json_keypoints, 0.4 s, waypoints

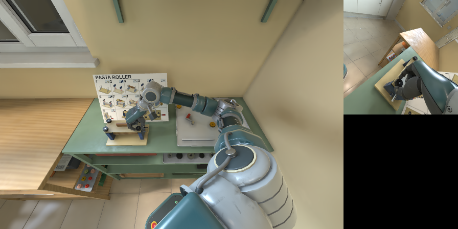R 472 -123 123, 0 -2 -100, 39 92 -2, 12, tips 16 30 125, 15 69 126, 7 44 75, -10 40 66, -21 39 59. Base. Head -39 50. Camera 113 -53 619, 50 -40 -77, -63 -78 0
{"arm": {"points": [472.5, -120.6, 242.8, 466.3, -137.5, 123.1, 478.6, -108.4, 122.5], "thumb": [15.5, 29.9, 125.1], "index": [15.1, 69.3, 125.6], "middle": [6.6, 43.6, 74.5], "ring": [-9.9, 40.1, 66.4], "little": [-20.8, 38.8, 59.5]}, "base": [0.0, 0.0, 0.000], "head": [-0.680, 0.874]}

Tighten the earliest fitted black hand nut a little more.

{"arm": {"points": [472.4, -120.4, 242.7, 468.4, -132.0, 123.0, 476.2, -113.5, 122.6], "thumb": [20.7, 74.6, 99.6], "index": [23.4, 24.5, 101.3], "middle": [6.6, 43.6, 71.5], "ring": [-9.9, 40.1, 63.4], "little": [-20.8, 38.8, 56.5]}}
